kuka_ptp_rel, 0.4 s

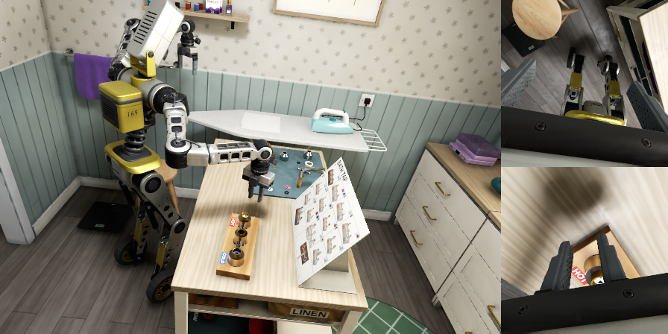R joints 103 129 -100 100 -98 92 -43, 124 -623 104, 0 0 -100, 24 -97 0, 30. L joints 133 37 -102 101 126 -98 63, 378 142 358, 0 0 -100, 0 -100 0, 110. Torso joints 445. Base. Camera -656 -1219 852, 65 54 -53, 68 -72 11

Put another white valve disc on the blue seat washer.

R: PTP_REL {A1 1.79, A2 -12.33, A3 -5.94, A4 0.31, A5 1.05, A6 -3.11, A7 16.08}
R: GRIP(34.1)
L: PTP_REL {A1 0.09, A2 -0.07, A3 0.05, A4 -0.20, A5 0.10, A6 -0.16, A7 -0.07}
SET_torso({t1 -1.3})
